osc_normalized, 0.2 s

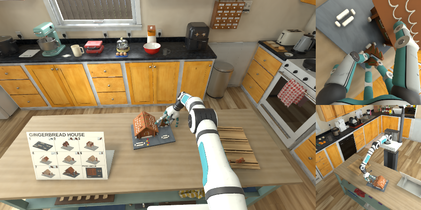R 773 99 926, -2 45 -89, 98 18 7, 3, tips 0 -9 146, 90 -29 145, 6 8 146, -5 7 146, -89 -29 145. Base. Camera 28 184 1795, 73 -2 -68, -3 -100 0

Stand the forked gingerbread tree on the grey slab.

[-0.002, 0.000, -0.006, -0.002, -0.011, 0.000, 0.80, 0.000, 0.000, 0.000, 0.000, 0.000, 0.000, 0.000, 0.000, 0.000, 0.000, 0.000, 0.000, 0.000, 0.000, 0.000, 0.000, 0.000, 0.000]
